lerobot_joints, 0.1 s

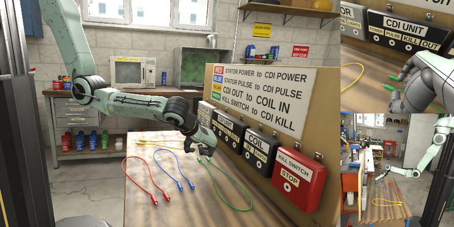R joints 35 14 77 40 -73 -32, 596 -159 55, 0 42 -91, 100 0 0, 13, tips 23 34 129, 23 79 131, 8 52 90, -13 48 79. Torso joints 757. Base. Camera 337 -809 395, 21 94 -26, 98 -20 4
{"j1.pos": 34.7, "j2.pos": 14.3, "j3.pos": 76.8, "j4.pos": 40.1, "j5.pos": -73.1, "j6.pos": -31.8, "grip.pos": 11, "thumb_x.pos": 22.6, "thumb_y.pos": 34.0, "thumb_z.pos": 129.2, "index_x.pos": 23.4, "index_y.pos": 79.4, "index_z.pos": 130.8, "middle_x.pos": 7.8, "middle_y.pos": 52.4, "middle_z.pos": 89.6, "ring_x.pos": -13.1, "ring_y.pos": 48.1, "ring_z.pos": 79.3, "t1.pos": 757.0, "forward.pos": 0.0, "left.pos": 0.0, "turn_left.pos": 0.0}

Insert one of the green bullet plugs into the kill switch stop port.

{"j1.pos": 35.5, "j2.pos": 14.9, "j3.pos": 74.1, "j4.pos": 41.0, "j5.pos": -71.9, "j6.pos": -34.1, "grip.pos": 11, "thumb_x.pos": 22.8, "thumb_y.pos": 33.6, "thumb_z.pos": 128.6, "index_x.pos": 23.3, "index_y.pos": 79.5, "index_z.pos": 130.9, "middle_x.pos": 7.8, "middle_y.pos": 52.4, "middle_z.pos": 90.0, "ring_x.pos": -13.1, "ring_y.pos": 48.1, "ring_z.pos": 79.4, "t1.pos": 757.1, "forward.pos": 0.0, "left.pos": 0.0, "turn_left.pos": 0.0}
